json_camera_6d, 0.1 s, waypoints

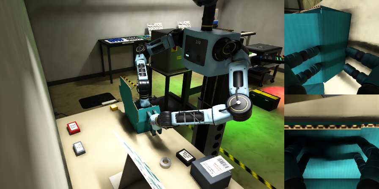R 13 138 1206, 1 89 46, 39 42 -82, 95, tips 19 -56 131, 19 56 131, -19 55 131, -19 -55 131. L 53 169 1039, -29 23 93, 25 95 -16, 43, tips 18 30 114, 19 -29 114, -19 -29 114, -19 30 114. Base. Camera 689, -1 -89 -46
{"right": {"position": [0.013, 0.138, 1.206], "rotation": [0.922, -0.184, 0.341, 0.388, 0.418, -0.822], "gripper": 0.095, "thumb": [0.019, -0.056, 0.131], "index": [0.019, 0.056, 0.131], "middle": [-0.019, 0.055, 0.131], "ring": [-0.019, -0.055, 0.131]}, "left": {"position": [0.053, 0.169, 1.039], "rotation": [0.926, -0.183, 0.331, 0.247, 0.955, -0.164], "gripper": 0.043, "thumb": [0.018, 0.030, 0.114], "index": [0.019, -0.029, 0.114], "middle": [-0.019, -0.029, 0.114], "ring": [-0.019, 0.030, 0.114]}, "base": [0.000, 0.000, 0.000]}

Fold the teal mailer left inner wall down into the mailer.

{"right": {"position": [0.013, 0.146, 1.213], "rotation": [0.925, -0.187, 0.331, 0.380, 0.416, -0.826], "gripper": 0.096, "thumb": [0.018, -0.056, 0.131], "index": [0.019, 0.056, 0.132], "middle": [-0.019, 0.054, 0.131], "ring": [-0.019, -0.052, 0.132]}, "left": {"position": [0.043, 0.169, 1.064], "rotation": [0.925, -0.182, 0.333, 0.294, 0.899, -0.324], "gripper": 0.044, "thumb": [0.018, 0.030, 0.114], "index": [0.019, -0.031, 0.114], "middle": [-0.019, -0.031, 0.114], "ring": [-0.019, 0.030, 0.114]}, "base": [0.000, 0.000, 0.000]}
